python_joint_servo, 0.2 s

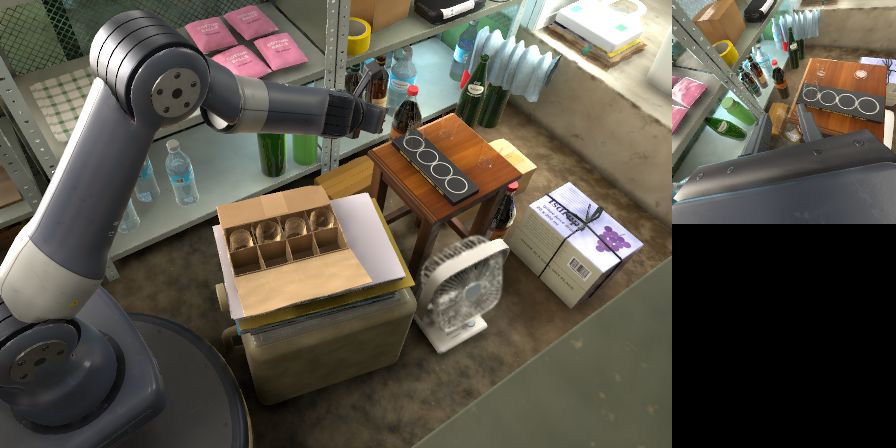R joints -2 49 74 -109 -17 -86, 748 86 608, 74 30 -60, 41 -91 5, 38. Torso joints 132. Base. Camera 149 -454 1298, 42 43 -80, 75 -65 5
arm.servo_j([-0.036, 0.855, 1.286, -1.899, -0.294, -1.499])
arm.gripper.move(0.038)
torso.move(0.132)
base.move(0.000, 0.000, 0.000)

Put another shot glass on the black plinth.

arm.servo_j([0.020, 0.973, 1.109, -2.086, -0.519, -1.419])
arm.gripper.move(0.033)
